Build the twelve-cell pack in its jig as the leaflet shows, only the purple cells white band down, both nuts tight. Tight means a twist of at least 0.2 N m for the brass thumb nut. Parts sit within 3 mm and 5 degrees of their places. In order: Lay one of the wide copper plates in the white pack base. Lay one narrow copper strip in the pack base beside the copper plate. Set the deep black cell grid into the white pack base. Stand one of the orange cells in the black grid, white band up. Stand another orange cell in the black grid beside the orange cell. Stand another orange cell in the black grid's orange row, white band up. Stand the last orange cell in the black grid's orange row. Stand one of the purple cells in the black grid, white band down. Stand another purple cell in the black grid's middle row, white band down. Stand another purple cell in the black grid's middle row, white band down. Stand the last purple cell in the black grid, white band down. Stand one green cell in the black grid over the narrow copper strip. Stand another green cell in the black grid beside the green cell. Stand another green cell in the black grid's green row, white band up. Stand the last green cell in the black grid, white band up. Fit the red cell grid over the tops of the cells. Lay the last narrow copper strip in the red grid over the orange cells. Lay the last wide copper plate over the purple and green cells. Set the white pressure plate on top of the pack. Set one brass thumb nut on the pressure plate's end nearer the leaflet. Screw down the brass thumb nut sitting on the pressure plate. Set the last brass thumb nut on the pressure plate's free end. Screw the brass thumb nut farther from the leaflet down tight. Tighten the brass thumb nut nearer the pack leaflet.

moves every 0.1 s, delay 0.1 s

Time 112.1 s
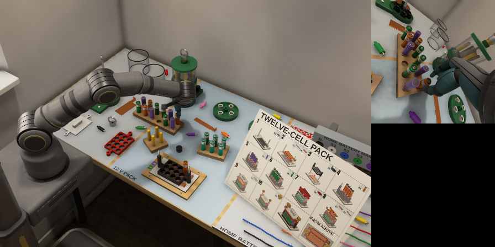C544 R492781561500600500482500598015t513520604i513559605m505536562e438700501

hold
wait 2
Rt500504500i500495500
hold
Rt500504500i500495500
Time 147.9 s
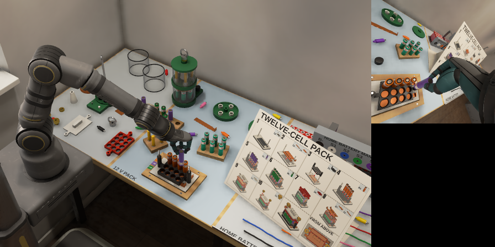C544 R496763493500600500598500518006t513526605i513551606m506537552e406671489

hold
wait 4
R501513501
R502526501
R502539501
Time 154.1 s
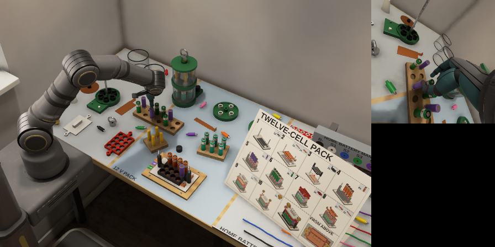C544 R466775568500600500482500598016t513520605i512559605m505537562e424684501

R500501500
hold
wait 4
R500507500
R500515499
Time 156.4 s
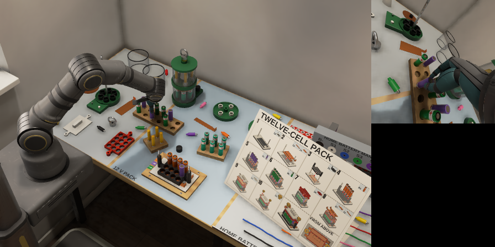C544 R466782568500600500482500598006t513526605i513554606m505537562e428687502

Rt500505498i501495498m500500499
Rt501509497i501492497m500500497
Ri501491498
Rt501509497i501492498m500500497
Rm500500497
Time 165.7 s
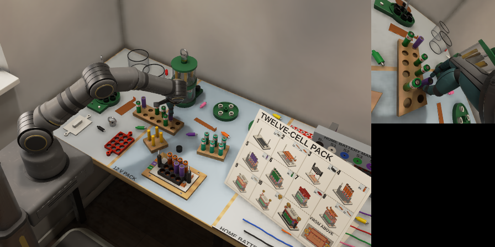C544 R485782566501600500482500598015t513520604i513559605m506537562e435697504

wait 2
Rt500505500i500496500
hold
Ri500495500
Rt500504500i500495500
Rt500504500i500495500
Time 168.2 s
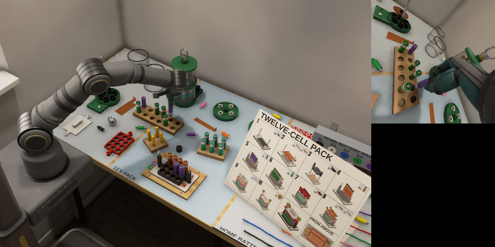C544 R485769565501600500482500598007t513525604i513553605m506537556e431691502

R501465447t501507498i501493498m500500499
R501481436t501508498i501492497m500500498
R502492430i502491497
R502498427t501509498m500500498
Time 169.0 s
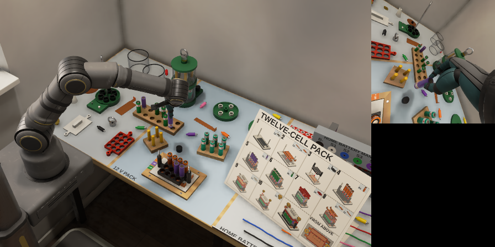C544 R486755526501600500482500598006t513526604i514552605m506538553e422680486

R501504431t501507498i500494498
R501509438t501504499i500497499m500499501
R501518453m500499502
R501523470m499499503
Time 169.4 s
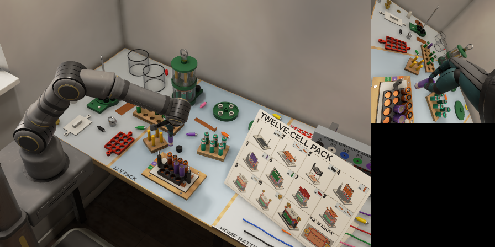C544 R486756507500600500482500598007t513526604i513552605m506538553e422680481

R501520486
R500512494
R500505499
hold
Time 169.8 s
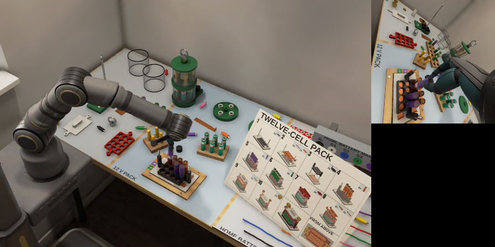C544 R487762499500600500482500598006t514526604i513553605m505537556e424682479

hold
hold
hold
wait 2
R501512500
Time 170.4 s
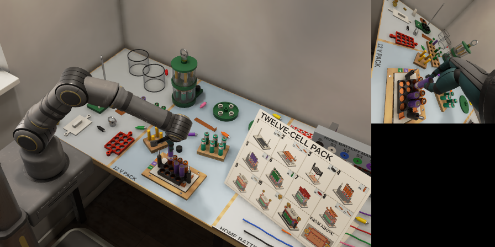C544 R487763499500600500482500598006t514526604i513553605m505537556e424682479

R501525500
R501537500
R501540501
R501536501
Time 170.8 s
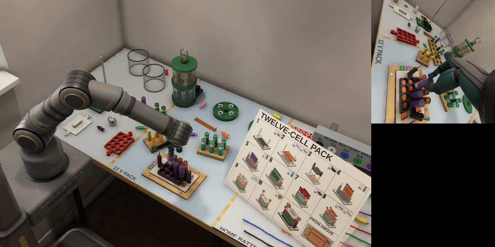C544 R487770499500600500482500598006t514526604i513553605m505537556e426684478

R501530501
R500520501t499503499i500495499
Rm500500501
hold
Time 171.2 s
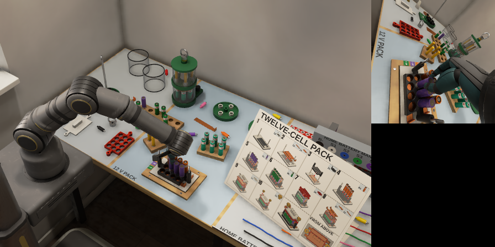C544 R487780499500600500482500598006t513526604i513553605m505537556e430688477

R500500500t500504499
hold
hold
hold
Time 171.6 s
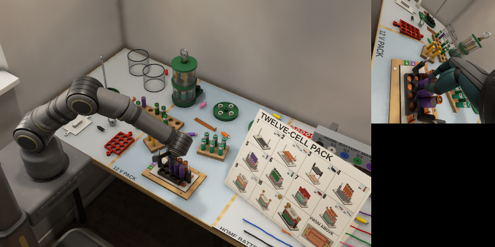C544 R487780499500600500482500598007t513525604i513553605m505537557e431689477

Rt500503499i500497499
Rt500501500i500499500
Rt500499500i500501500
Rt500499500i500501500
Rt500498500i500502500
Ri500501500
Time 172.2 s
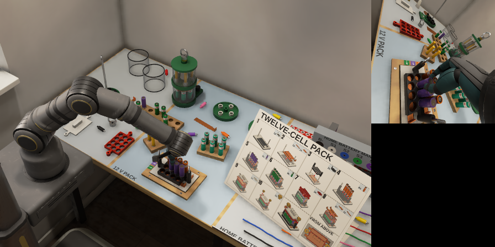C544 R487780499500600500482500598008t513524604i513554605m505537557e431689477

hold
hold
R500484502t500498500i500503500
R498469506t500497500i500504500
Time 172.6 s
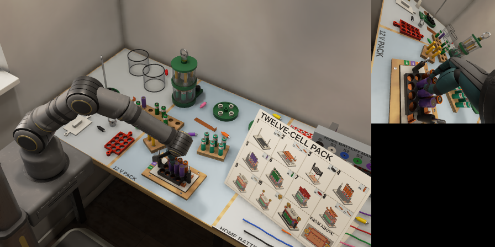C544 R487780499500600500482500598010t513523604i513555605m505537557e430688477

R493464522m500500502
R486471541
R480484557t500499500m500501503
R477492565m500500502
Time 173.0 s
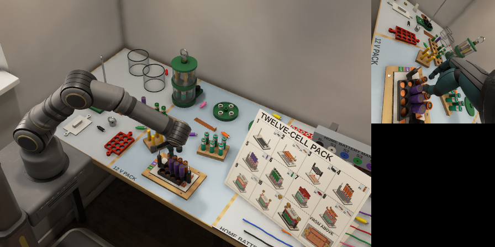C544 R485771504500600500482500598014t512520604i513559605m505537558e426684480

R476497568m500500502
R476499569m500500502
R475500570
R475500570
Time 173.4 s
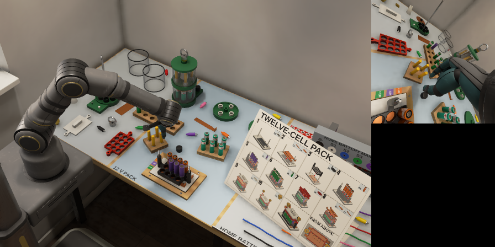C544 R478769525500600499482501598015t512520604i513559605m505537561e422680486

R475500570m500500501
R476500569
R476499569501500500500
R476499569
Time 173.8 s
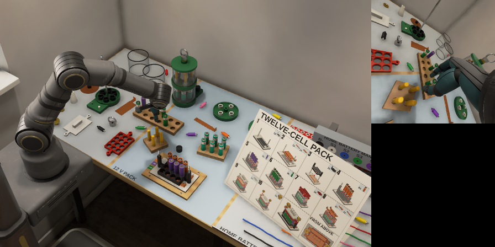C544 R470769547500600499482501598015t512520604i513559605m505537562e420679493

R476499570
R476500569
R477502566
R479505559
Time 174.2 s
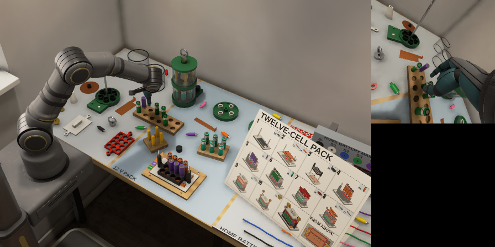C544 R463769568500600500482500598015t512520604i513559605m505537562e420680501

R484514543
R490521527
R496520512
hold
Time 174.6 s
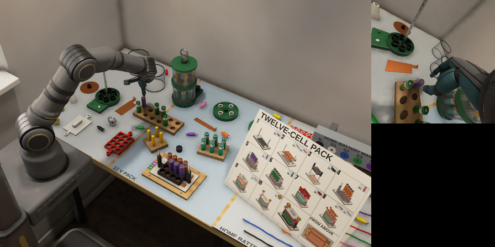C544 R457772584500600500482500598015t512520604i513559605m505537562e422684508

hold
hold
hold
hold
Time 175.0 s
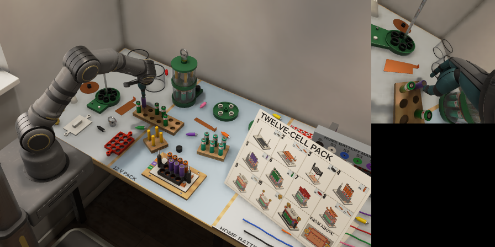C544 R457776585500600500482500598015t512520604i513559605m505537562e423686509

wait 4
R500507500
R500514499
R500519499
R501518499
R500513500
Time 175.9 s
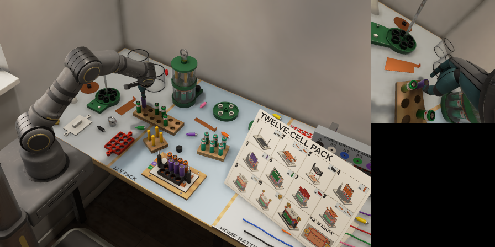C544 R457779585500600500482500598015t512520604i513559605m505537562e424687510

hold
hold
hold
hold
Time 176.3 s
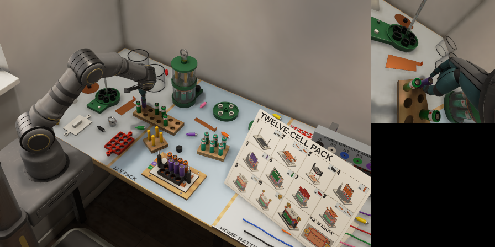C544 R457782585500600500482500598015t512520604i513559605m505537562e426689510

Rt501504500i500495500
hold
Rt500504500i500495500
Rt500504500i500494500
Ri500495500
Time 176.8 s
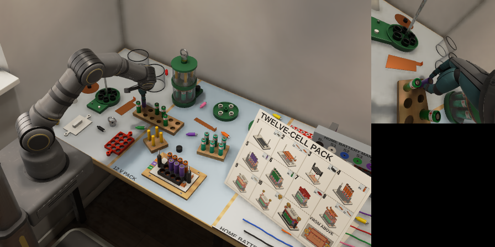C544 R457782585500600500482500598008t513524604i513554606m505537562e426689510

Rt500501500
Rt500503499i500496498
Rt500507498i501492497m500500498
Rt501510497i502491497m500500497
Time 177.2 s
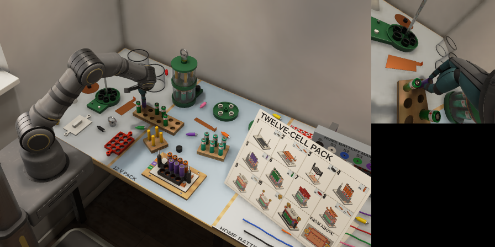C544 R457782585500600500482500598007t513524604i513551605m505537562e426689510

Rt501510497
Rm500500497
Ri501491497
Rm500500497
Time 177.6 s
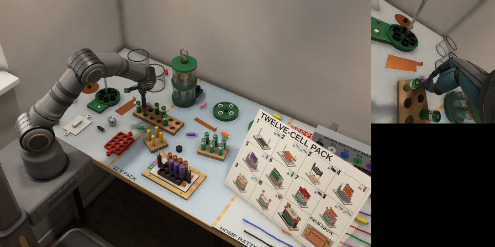C544 R457782585500600500482500598006t513526604i514551605m505537559e426689510

hold
hold
R501483500m500500498
R501466499
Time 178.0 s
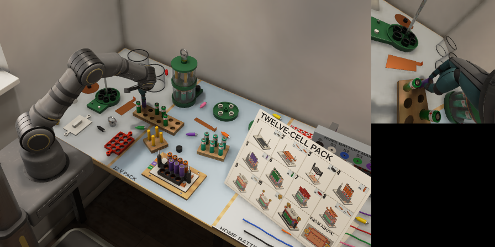C544 R457782585500600500482500598006t513525604i513551605m505537556e426689510

R501447499e476477495
R501438496m500500498
R504440484
R509448469
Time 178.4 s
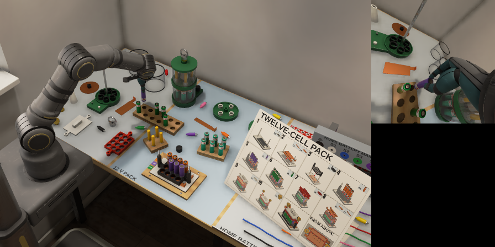C544 R457767584500600500482500598006t513525604i513551605m505537554e420683509

R515464452
R518479441
R520491435
R521497432
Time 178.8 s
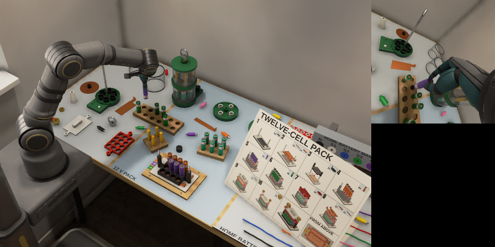C544 R462755568500600500482500598006t513525604i513551605m505537553e413676499

R521500432
R521500432
R521500432
R521500431
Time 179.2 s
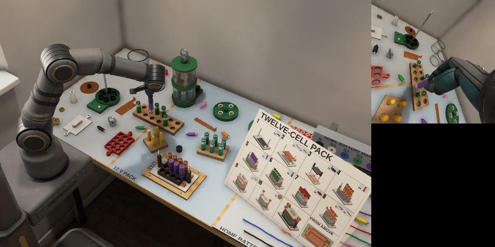C544 R468755549500600500482500598006t513525604i513551605m505537553e412674494

R521500431
R521500431
R520500432
R520500432
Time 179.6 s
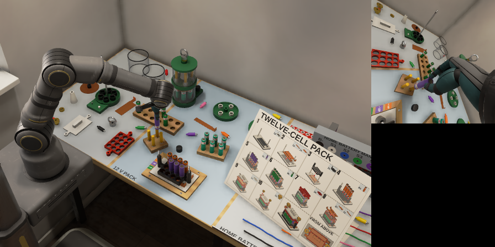C544 R475755527500600500482500598006t513525604i513551605m505537553e413674489

R519504436
R517510443
R513518458
R509523473
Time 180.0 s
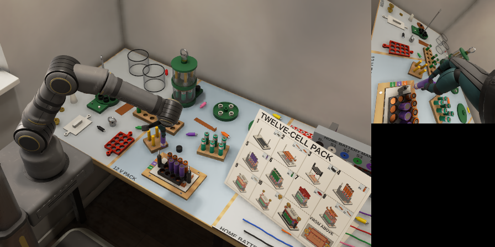C544 R480757507500600500482500598006t513525604i513551605m505537553e417677484

R505520487
R502512495
hold
hold
